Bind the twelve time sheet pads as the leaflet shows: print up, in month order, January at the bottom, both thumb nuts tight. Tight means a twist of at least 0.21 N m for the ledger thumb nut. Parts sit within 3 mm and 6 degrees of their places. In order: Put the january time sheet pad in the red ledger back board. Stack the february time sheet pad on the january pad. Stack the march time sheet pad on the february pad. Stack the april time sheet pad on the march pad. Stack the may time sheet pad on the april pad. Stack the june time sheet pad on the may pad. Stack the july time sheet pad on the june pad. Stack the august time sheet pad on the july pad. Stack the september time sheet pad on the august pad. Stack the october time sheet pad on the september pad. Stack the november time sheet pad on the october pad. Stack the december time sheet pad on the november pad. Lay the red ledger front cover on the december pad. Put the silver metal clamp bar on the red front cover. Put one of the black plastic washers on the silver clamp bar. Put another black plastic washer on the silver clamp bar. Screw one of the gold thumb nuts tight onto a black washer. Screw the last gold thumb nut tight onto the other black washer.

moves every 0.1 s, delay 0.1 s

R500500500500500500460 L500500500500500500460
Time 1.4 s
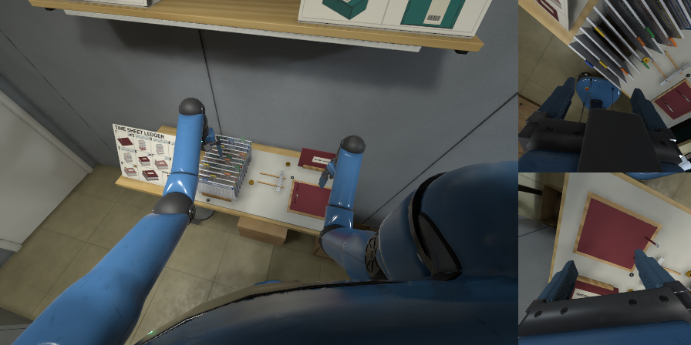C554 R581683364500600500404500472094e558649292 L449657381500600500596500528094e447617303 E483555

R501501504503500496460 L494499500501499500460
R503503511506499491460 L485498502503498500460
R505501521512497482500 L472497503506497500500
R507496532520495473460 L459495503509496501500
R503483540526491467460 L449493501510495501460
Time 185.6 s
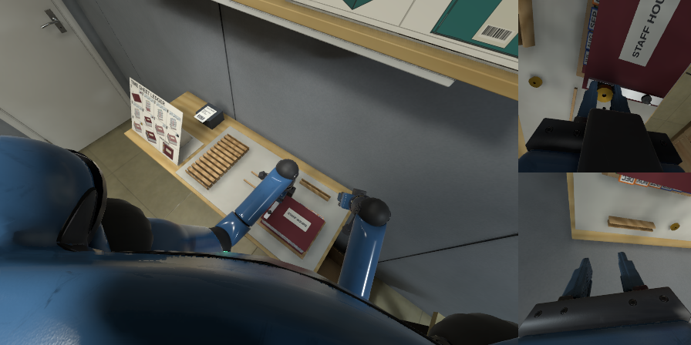C559 R584673322516584551405500530044e552653221 L525698333500600500436500423025e468651278 E517560

L499500500500558500500
L499500500500558500500
L499500500500558500500
L499500500500554500500
L500500500500534500500
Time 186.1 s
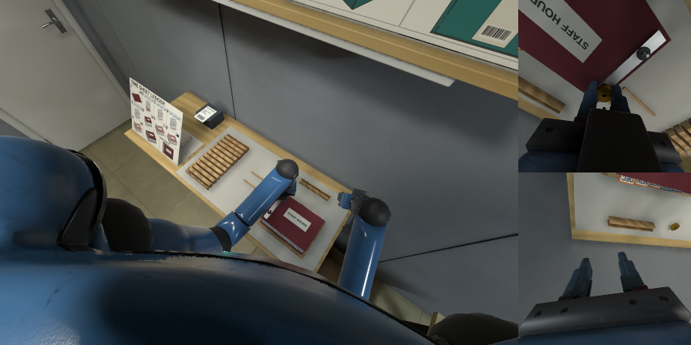C559 R584673322516584551405500530044e552653221 L525698333500600500403500523025e468651278 E517560

L500500500500512500500
hold
hold
L500500500500500500510
hold
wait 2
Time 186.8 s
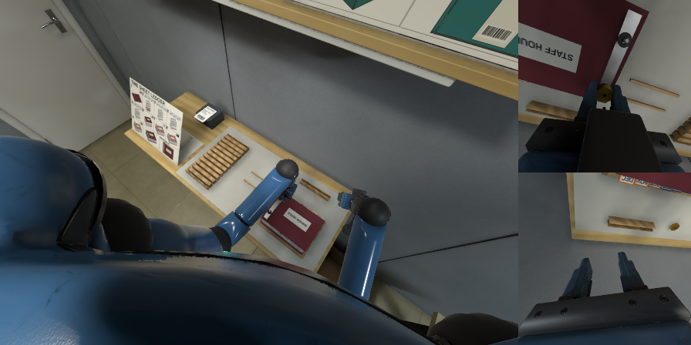C559 R584673322516584551405500530044e552653221 L525698333500600500414500551025e468651278 E517560

hold
hold
L500499500500487500500
L500499500500465500500
L500499500500449500500
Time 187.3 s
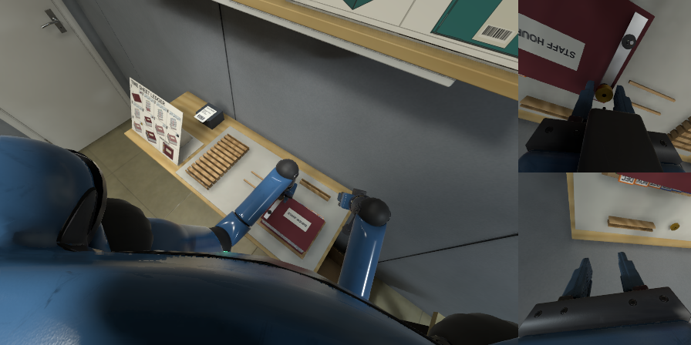C559 R584673322516584551405500530044e552653221 L525698333500600500407500537035e468651278 E517560

L500500500500445500500
L500500500500444500500
L499500500500444500500
L500499500500444500500
L500499499500444500500
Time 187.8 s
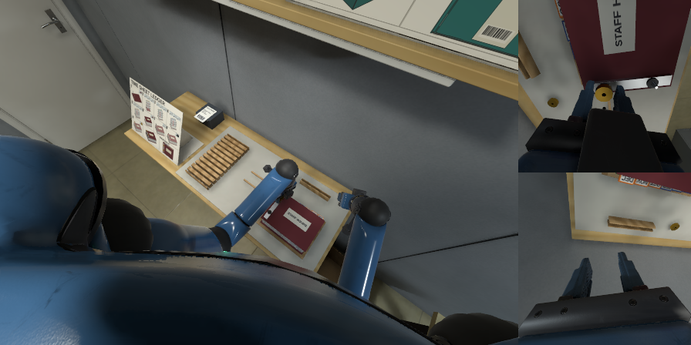C559 R584673322516584551405500530044e552653221 L524698333500600500422500438035e468651278 E517560

L500500499500444500500
L500500500500444500500
L500499500500444500500
L500499500499444500500
L500500500499444500500
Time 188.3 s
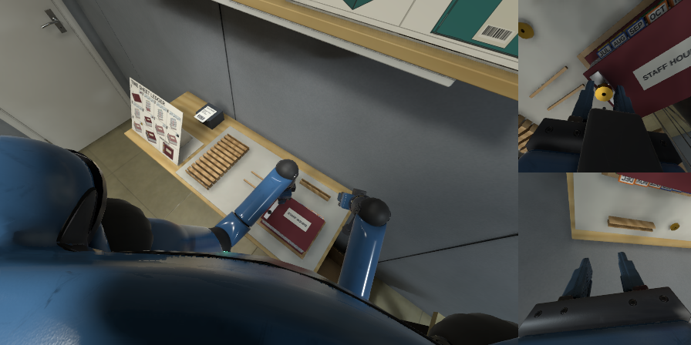C559 R584673322516584551405500530044e552653221 L525698333500600500517500401035e468651278 E517560

L500500500500444500500
L500500500500444500500
L500499500500444500500
L500499500500444500500
L500500500500444500500
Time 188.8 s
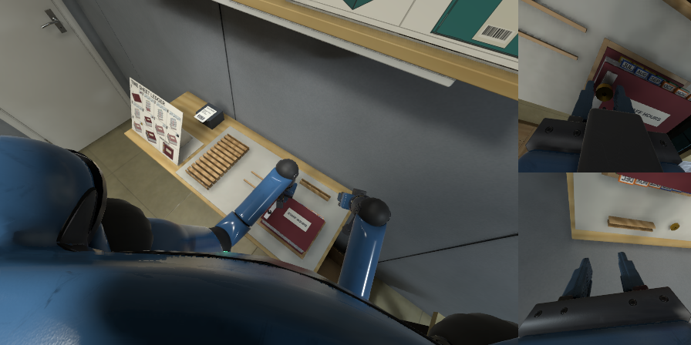C559 R584673322516584551405500530044e552653221 L525698333500600500595500468035e468651278 E517560

L500500500500444500500
L500499500500444500500
L500499499500444500500
L500500499500444500500
L500500500500444500500
